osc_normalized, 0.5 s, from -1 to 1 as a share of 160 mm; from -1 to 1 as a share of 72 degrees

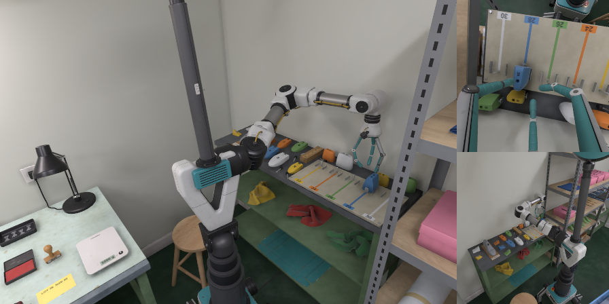R -107 -694 95, -8 3 -100, 98 -20 -8, 51, tips 0 -52 199, 19 11 199, -19 12 199. Base. Camera -764 304 813, 78 -39 -49, -49 -87 -9

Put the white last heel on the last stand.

[0.426, -0.184, 0.031, -0.072, -0.037, -0.459, 0.42, 0.000, 0.000, 0.000, 0.000, 0.000, 0.000, 0.000, 0.000, 0.000, 0.000, 0.000, 0.000]
